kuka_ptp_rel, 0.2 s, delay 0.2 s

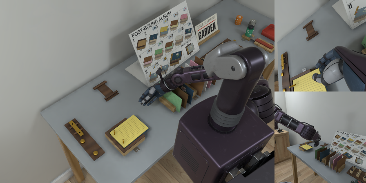R joints 54 48 -86 94 84 -27 89, 485 -61 918, -14 91 -39, 71 -18 -68, 15, tips 12 26 104, 18 53 106, 3 53 105, -10 53 102, -24 54 92. Torso joints 771. Base. Camera -155 359 1895, 55 -34 -77, -53 -85 0

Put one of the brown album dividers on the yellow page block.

PTP_REL {A1 -13.84, A2 2.82, A3 13.35, A4 7.20, A5 -23.44, A6 -0.63, A7 14.05}
